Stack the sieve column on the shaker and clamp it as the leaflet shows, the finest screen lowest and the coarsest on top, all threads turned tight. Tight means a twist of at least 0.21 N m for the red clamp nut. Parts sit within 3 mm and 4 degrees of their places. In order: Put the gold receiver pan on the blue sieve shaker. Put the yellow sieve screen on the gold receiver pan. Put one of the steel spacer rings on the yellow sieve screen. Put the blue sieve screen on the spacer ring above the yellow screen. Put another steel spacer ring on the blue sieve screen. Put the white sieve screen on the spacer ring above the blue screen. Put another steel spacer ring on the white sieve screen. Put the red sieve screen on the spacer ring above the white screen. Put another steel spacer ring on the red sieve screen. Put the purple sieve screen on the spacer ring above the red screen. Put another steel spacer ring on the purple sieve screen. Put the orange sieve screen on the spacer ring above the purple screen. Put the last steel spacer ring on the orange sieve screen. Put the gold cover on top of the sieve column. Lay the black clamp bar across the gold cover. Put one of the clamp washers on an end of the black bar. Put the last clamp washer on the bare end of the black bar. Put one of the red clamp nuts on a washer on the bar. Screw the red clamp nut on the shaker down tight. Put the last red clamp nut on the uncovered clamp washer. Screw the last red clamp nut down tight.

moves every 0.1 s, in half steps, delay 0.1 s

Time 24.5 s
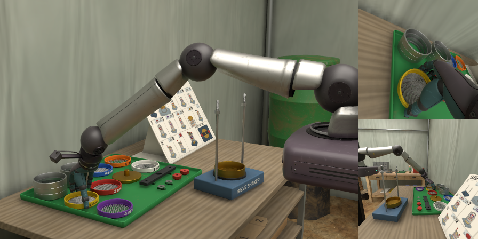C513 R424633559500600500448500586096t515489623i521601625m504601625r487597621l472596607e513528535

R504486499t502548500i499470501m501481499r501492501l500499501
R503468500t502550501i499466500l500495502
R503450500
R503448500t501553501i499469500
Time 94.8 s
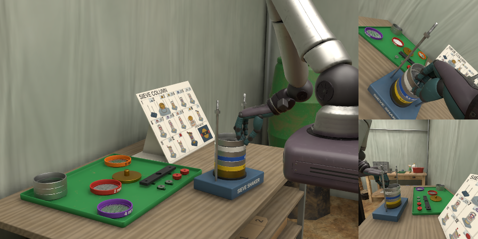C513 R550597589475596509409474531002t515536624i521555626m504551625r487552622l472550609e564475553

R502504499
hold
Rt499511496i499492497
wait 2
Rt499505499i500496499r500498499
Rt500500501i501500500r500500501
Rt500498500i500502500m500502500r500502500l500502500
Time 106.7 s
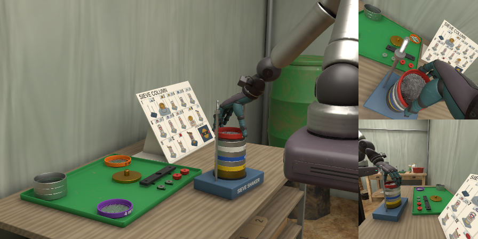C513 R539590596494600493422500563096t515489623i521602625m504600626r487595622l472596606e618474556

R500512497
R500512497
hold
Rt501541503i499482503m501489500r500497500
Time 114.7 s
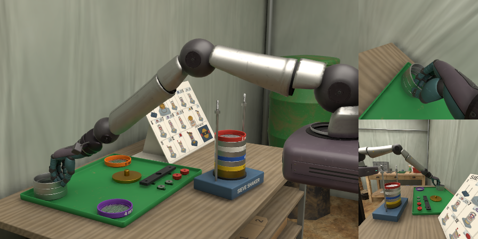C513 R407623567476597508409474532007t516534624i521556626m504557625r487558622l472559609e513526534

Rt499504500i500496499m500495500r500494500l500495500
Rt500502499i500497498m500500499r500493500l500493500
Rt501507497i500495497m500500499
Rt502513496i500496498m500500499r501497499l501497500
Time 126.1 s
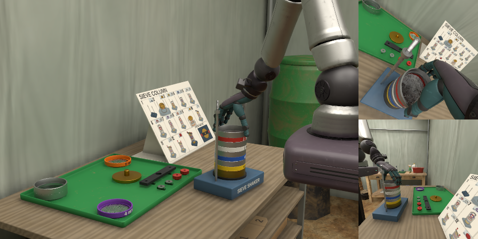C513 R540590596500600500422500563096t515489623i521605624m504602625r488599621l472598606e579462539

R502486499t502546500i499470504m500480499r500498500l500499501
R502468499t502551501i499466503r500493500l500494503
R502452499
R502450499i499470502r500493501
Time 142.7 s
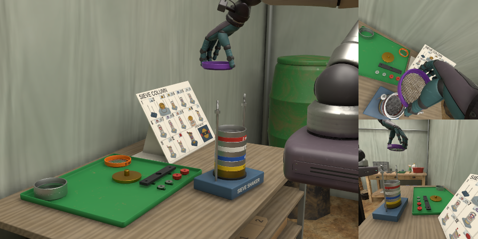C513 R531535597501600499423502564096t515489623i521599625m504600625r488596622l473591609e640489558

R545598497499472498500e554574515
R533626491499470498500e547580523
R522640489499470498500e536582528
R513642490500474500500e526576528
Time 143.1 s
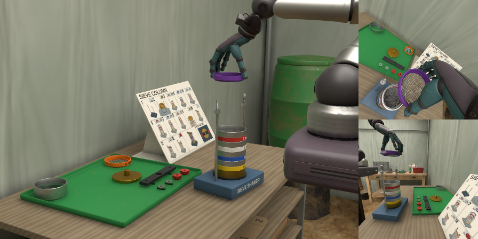C513 R538550597502600499415503552096t515489623i521599625m504600625r488596622l473591609e648501562

R507640492500478500500e516570528
R504622492e510556523
R502602493500492500500
R501578494
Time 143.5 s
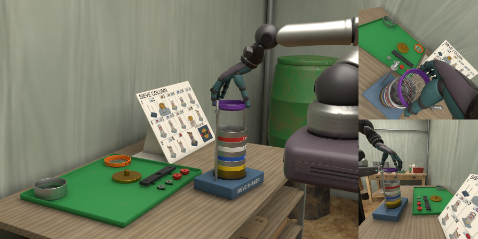C513 R539572597503600499409503542096t515489623i521599625m504600625r488596622l473591609e649511566

R499560496
R500538497
hold
hold
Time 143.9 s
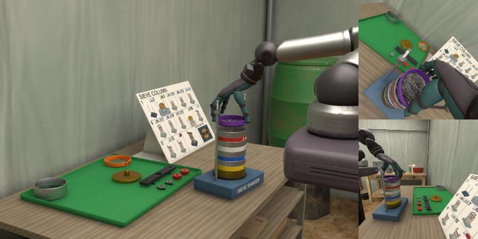C513 R540581596503600499409503541096t515489623i521599625m504600625r488596622l473591609e649513567

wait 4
R498498497
Rt502551501
R498500497
hold
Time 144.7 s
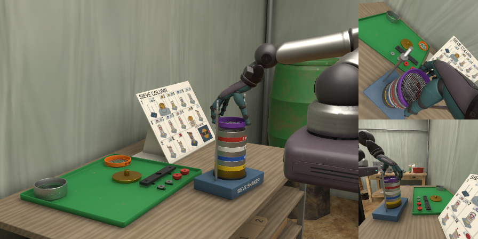C513 R539582596503600499409503541096t515489623i521599625m504600625r488596622l473591609e649513567

hold
hold
R500504497503498500500
R500508497
R500512497
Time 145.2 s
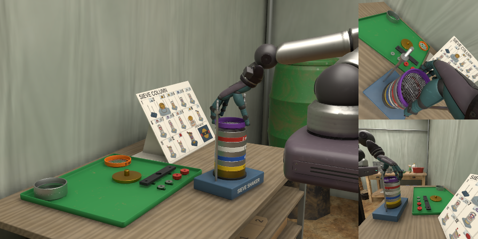C513 R539582596502600500409502541096t515489623i521599625m504600625r488596622l473591609e649513567

R500514497
R500514497e501512504
R500512497
hold
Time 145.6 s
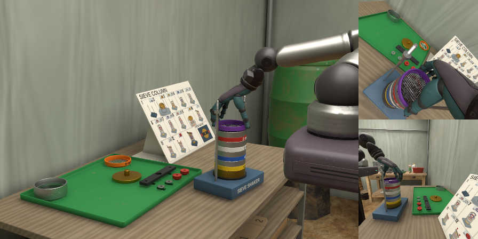C513 R539584596502600500409502541096t515489623i521599625m504600625r488596622l473591609e649514567

R499504498t500539503i498477501m500487500r501496500
R499502498t500513503i499492501m500496500r500499500
Rt500499499i500501500m500501500r500501500l500501500
Rt500497498i500503500m500503500r500503500l500503499
Rt500495497i500505500m500505500r500504500l500505498
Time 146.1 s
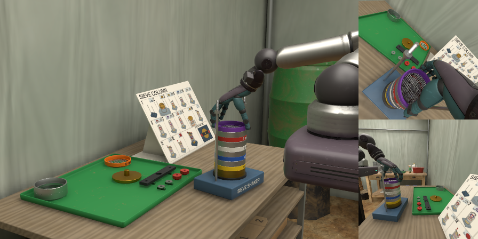C513 R539585596502600500409502541096t515486622i521601624m504601625r487597622l473591608e649515568

Rt498491494i500514495m500512496r500515497l499516491
Rt500494496i500510496m500509497l500515492
Rt502500500i500505497
Rt500503502l499506496
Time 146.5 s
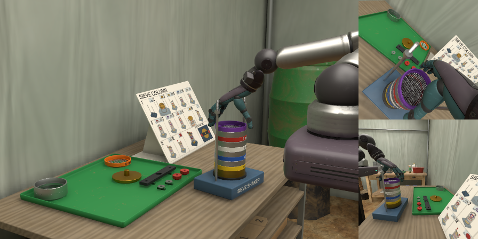C513 R539585596502600500409502541096t515480618i521613620m504612622r487612619l473607601e649515568

Rt498503502i500499500
Rt500501501l499502498
hold
hold
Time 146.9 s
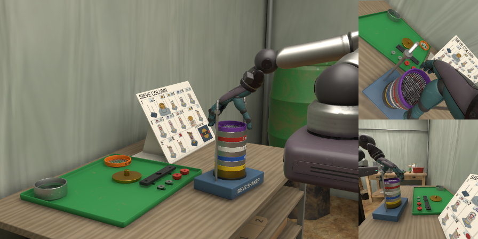C513 R539585596502600500409502541096t515482620i521612620m504612622r487612619l472607600e649515568

hold
R500486497
R502468499
R498434501l500502498e500476487
R494402505e498470487
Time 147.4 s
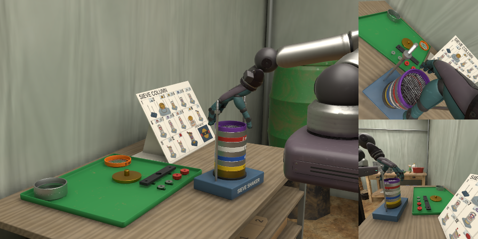C513 R539584596502600500409502541096t516482620i521612620m504612622r487612619l472607600e649514567

R484380515e490466493
R474368525t499504502i500496503m500494503r500493503l499494504e477464502
R459368535501498502500t499512504i500490505m500488503r500487503l499490506e462466516
R448370544501496504500i500488504m500488503r500488502l500490505e448470527
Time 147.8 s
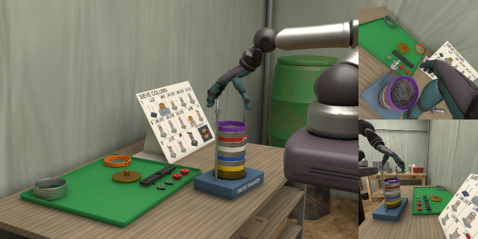C513 R538567598502600500409502541096t515483620i521611621m504611623r487611620l473604602e648509566

R434378552501494504500t500508502i500488502m500490501r500487500l500490504e433470535
R422388556502494506500i500489500m500487500r500488500l500492503e419476543
R409400558502494506500t500502500i500488500m500488500r500488500l500487502e405478546
R397410556502496506500t500490497i500487500m500488500r500488500l500485501e396482548
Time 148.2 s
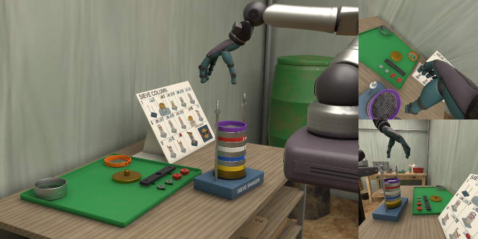C513 R528547606500600501408500539085t515495624i521595625m504595625r487593621l472591608e638505571

R388422554502496506500i500487500m500488500r500488500e385484546
R377434546504496505500t500492498i500488500m500488500r500488500l500490500e377488542
R369450535504494505500t500497499i500488500m500488500r500488500l500490500e370492537
R362462526505494506500i500488500m500488500r500488500l500496500e368498531
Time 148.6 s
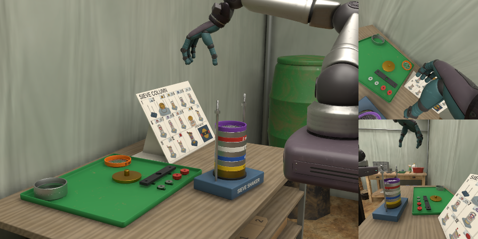C513 R511534615497600501407497536078t515486622i521578625m504579625r487577622l472575610e620502579

R358476511503494508500t500501500i500495500m500495500r500496500l500501500e368502524
R356488498503494508500t500514504i500497499m500499499r500499500l500501500e370506517
R357502482503496508500t500503502i500496500m500496500r500497500l500497500e377510509
R357512469503496508500t500507502e378514504
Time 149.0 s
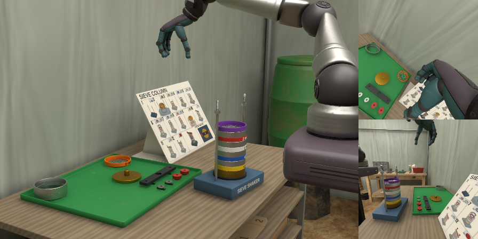C513 R488530619494600502406494533066t515488622i521569625m504569625r487568622l472571610e599502583

R360522460503496508500t500505500
R363530453502494506500t500514500m500498500
R366536448502494506500t500512500
R370540442502494506500t500512500e395526483
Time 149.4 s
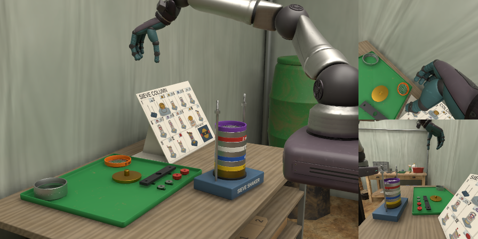C513 R465533614491600503405490530051t515499624i521565625m504565625r487565622l472568610e580504583

R373546437503494508500t500514500e397532482
R378552434503496508500t500515500e402534478
R381556431503496508500t500515500e402536473
R386562430502494506500i500498500m500499500e403538467
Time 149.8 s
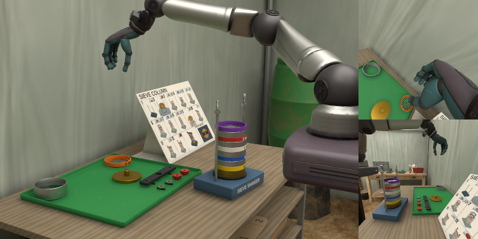C513 R442541603487599504405487527031t515519624i521565625m504564625r487565622l472568610e560510579

R389566428502494506500t501519495i500490497m500495498e405542463
R392570428502494506500t500505500i500501500m500501500e407546459
R395574426503494508500t501509498i500497499m500499499e411550457
R401580427503496508500t502517495i499493498m501496499e413552453
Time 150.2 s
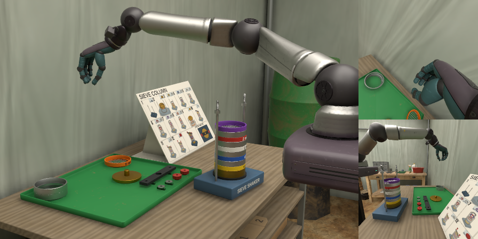C513 R424552592484599504404484523014t515532623i521561624m504563625r487565622l472568610e545517573

R407586425502496506500t500497501i500503501m500501501e416556448
R412592426502494506500m500503501
R422600429500494507500
R431608431502494509500
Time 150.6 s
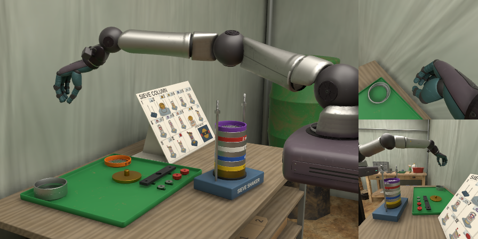C513 R408566581481598504404480521016t516532624i521563625m504563625r487565622l472567610e532526565

R447620439
R462628446502496506500e467574469
R485636456502496506500
R505640466502496506500
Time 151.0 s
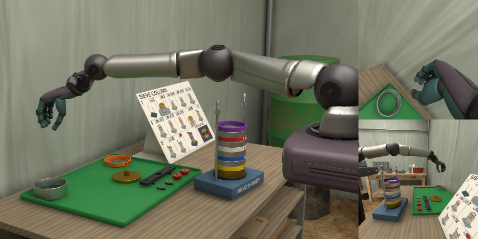C513 R400582572478597504404477518019t515530624i521564625m504564625r487565622l472567610e527533560

R524640479501496504500
R539634489e522556523
R546620495500498503500
R547600500
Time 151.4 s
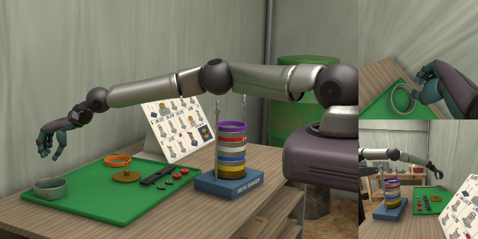C513 R401605568476597505405475516019t515530624i521564625m504564625r487565622l472567610e528542562

R540572503
R530550503
R517528502
R508512501
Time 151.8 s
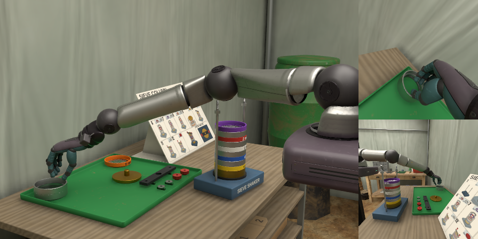C513 R407619568475597504405474516019t515530624i521564625m504564625r487565622l472567610e531547566

hold
hold
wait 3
R506496501
hold
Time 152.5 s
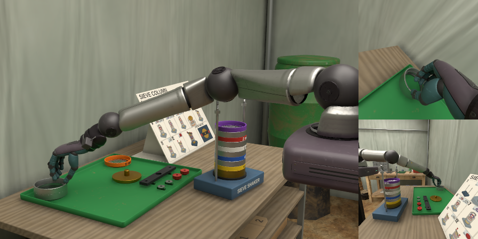C513 R408620568475597504405474516019t515530624i521564625m504564625r487565622l472567610e532547566

hold
hold
hold
Re495496496
R503498498e487476490
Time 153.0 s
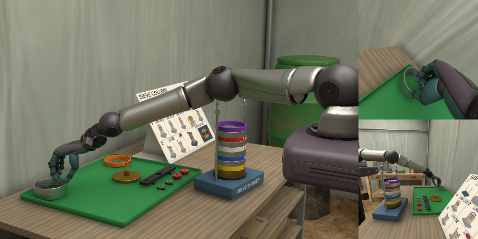C513 R408620569475597504405474516019t515530624i521564625m504564625r487565622l472567610e532547566

Re478452481
hold
hold
R503498500
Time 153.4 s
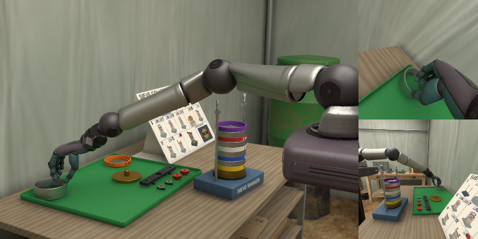C513 R408620568475597504405474516019t515530624i521564625m504564625r487565622l472567610e530542564

hold
hold
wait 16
R504504499
R504512499
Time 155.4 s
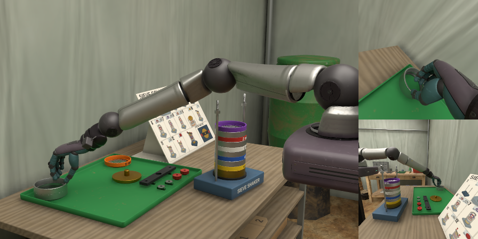C513 R408620569475597504405474516019t515530624i521564625m504564625r487565622l472567610e529541564

R505524496
R505532496
R505532496
R505528496
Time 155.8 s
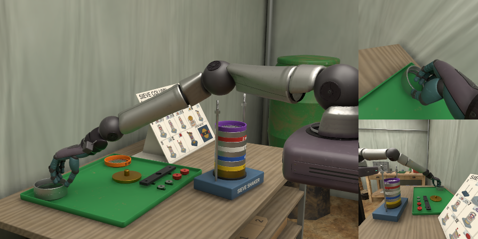C513 R409625568475597504405474516019t515530624i521564625m504564625r487565622l472567610e528543563

hold
hold
hold
R503500500t500504500i500495500m500495500r500495500l501494500
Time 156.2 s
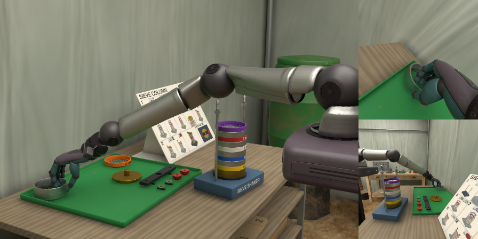C513 R409627568475597504405474516019t515530624i521564625m504564625r487565622l472567610e528544562

hold
Rt500504500i500494500m500495500r500495500l500494500
Rt500503500i500494500m500495500r500495500l500494500
Rt499503500i500494500m500495500r500495500l500494500
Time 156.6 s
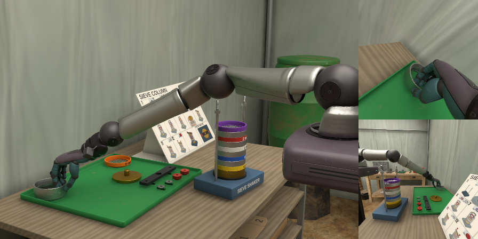C513 R409627568475597504405474516010t516534624i521558626m504559625r487559622l472561610e528545562

Rt499503500i500494500m500495500r500495500l500494500
Rt500499500i500499499m500495500r500495500l500495499
Rt500502500i500497499m500500499r500494500l500495499
R504498499t501507498i500495498m500500499
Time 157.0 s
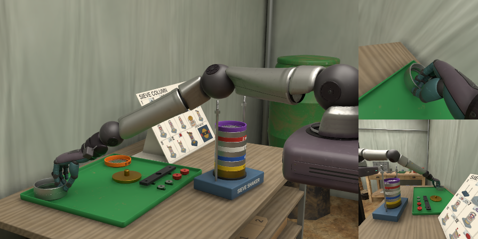C513 R409627568475597504405474516004t515534624i521555626m504552625r487553622l472553609e528545562

Rt501512496i499493498m500500499r500498499
R504496499t500509497i499495498r500498499
R504490499
R503478500t500507498i500494498r501498499
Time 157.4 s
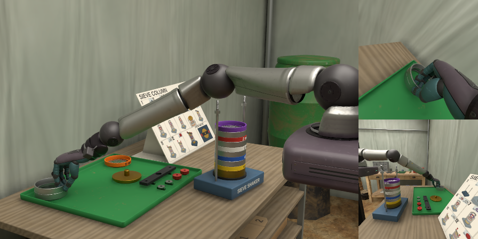C513 R409627568475597504405474516003t516536624i521554626m504553624r487552622l472551609e528545562

R503462500r501497499
R503450498
R503448498
R503458498
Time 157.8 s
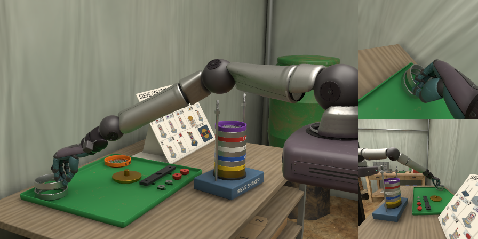C513 R409622568475597504405474516003t516536624i521555626m504553624r487551622l472551609e529541563

Rt499509497
Rt499510497i499493497
R503492500t500511497i499492497
hold
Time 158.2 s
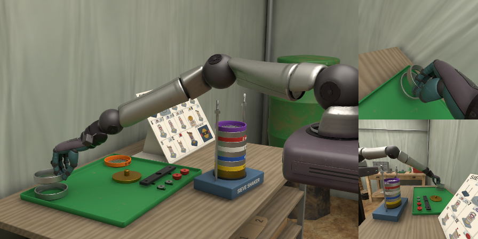C513 R409618568475597504405474516002t515536624i521554626m504553624r487551622l472551609e529538564

hold
Rr501497498
R504496499
R513490500e507498510
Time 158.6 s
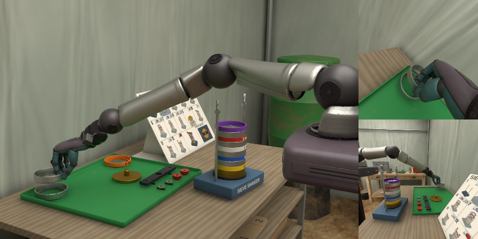C513 R409618568475597504405474516002t516537624i520555626m504553624r488551622l472551609e529538564

R525480506
R550464513
R576450521
R600440528e577414553
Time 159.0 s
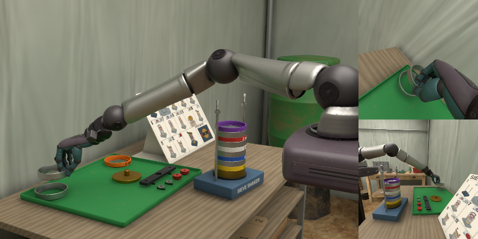C513 R413614569475597504405474516002t516537624i520555626m504553624r488551622l472551609e532535566

R615438531t499510496i500492497r500498499e597420560
R623436535500502500500e611430562
R626436536e616436556
R628436534501502502500e619436546
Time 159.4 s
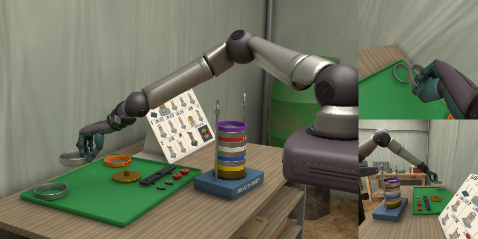C513 R432603576474596505405474516002t515536624i521555626m504553624r487552622l472551609e551519578

R628438534501502502500e621436535
R629440536
R627442537500502500500
R629444539500502500500
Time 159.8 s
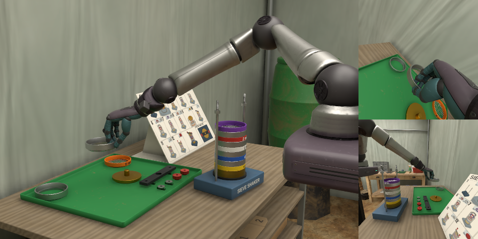C513 R450595581473596506405473517002t515536624i521554626m504553624r487552622l472551609e566512582

R627446540500502500500
R628448542500504500500
R628450542
R629452543501502502500
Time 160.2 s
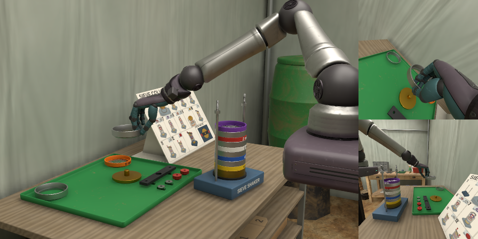C513 R472585589473596507406472519002t515536624i521554626m504553624r487552622l472551609e588497580

R631456542501502502500
R632462544
R633466541500504500500e562418426
R635470537e561430427
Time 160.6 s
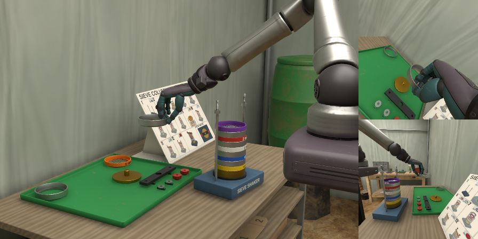C513 R493579596472596508406471520002t515536624i521554626m504553624r487552622l472551609e601484570

R637474530502504499500e566444431
R640482520e567452433
R642488509501502502500e570460433
R642492494501502502500e571466432
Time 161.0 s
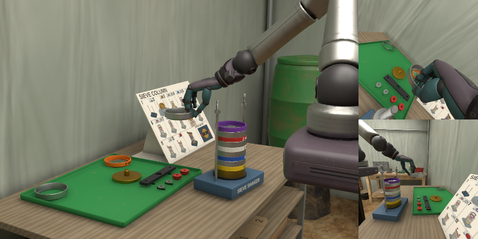C513 R515575600472596509407471521002t515536624i521554626m504553624r487552622l472551609e613476560

R642496479e571470427
R637500466e565472424
R628504454t498509497i500493498r501496498e546468421
R611506452500502500500e517464425
